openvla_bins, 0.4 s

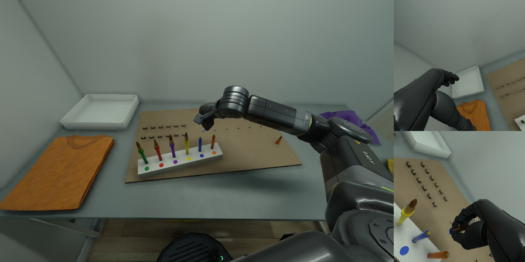R 43 -23 595, 3 61 79, -49 -68 54, 5, tips 15 37 124, 24 55 125, 6 58 125, -10 41 57, -22 41 52. L -296 -260 247, -1 69 72, 29 69 -66, 96, tips 15 12 123, 21 -106 124, 4 -106 125, -13 -107 122, -28 -104 102. Base. Head -17 44. Camera 1374, 1 -69 -72

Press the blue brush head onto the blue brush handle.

110 144 93 128 121 120 0 128 128 128 128 128 128 128 128 128 128 129 127 128 128 128 127 128 128 128 128 128 255 128 128 128 128 128 128 128 128 128 128 128 128 128 128 128 128 128 128 128 128
